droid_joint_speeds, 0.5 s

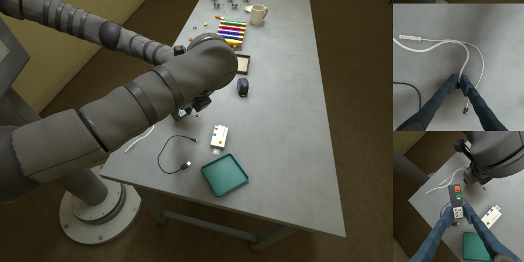R joints 89 24 -86 61 -104 113 -123, 605 -97 199, -26 34 -90, 82 57 -2, 24. L joints 60 5 -58 60 104 -138 67, 579 61 16, -18 10 -98, 48 87 1, 8. Camera 627 -498 648, 3 59 -81, 100 -6 -1

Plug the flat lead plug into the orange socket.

[0.00, 0.00, 0.00, -0.01, 0.00, 0.00, 0.00, 1.00, 0.00, 0.00, 0.01, -0.02, -0.02, 0.01, -0.03, 0.93]
